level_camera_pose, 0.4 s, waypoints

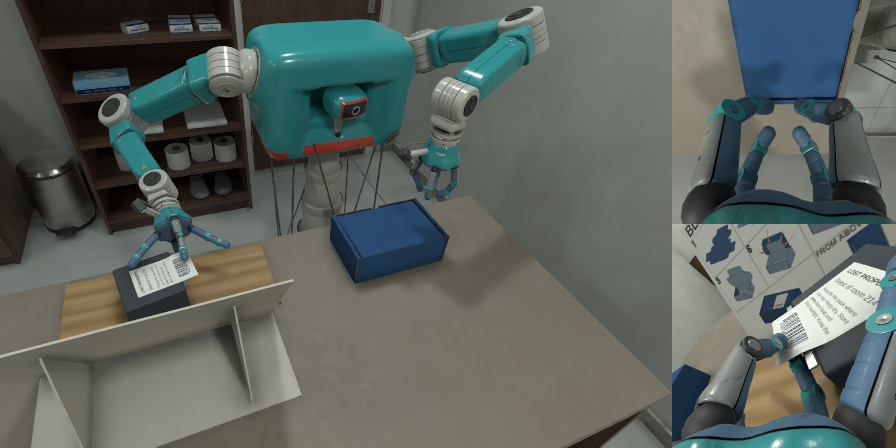R -276 624 596, 48 17 -86, -20 98 8, 0, tips 0 -5 123, 96 0 108, 0 7 124, -92 0 112. L 246 533 751, 0 100 1, -92 0 40, 30, tips 0 22 123, 22 0 123, 0 -22 123, -22 0 123. Base. Camera 1531, 4 65 76, 100 -6 0
R431656399548517414480598508000t500500500i500500500m500500500r500500500 L561633438500600501408500540030t500500500i500500500m500500500r500500500 B500500500

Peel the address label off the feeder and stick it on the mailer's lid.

Rt500513492i492500507m500481487r505500504 L561633438500600501408499540030i500500501m500500501r500500501
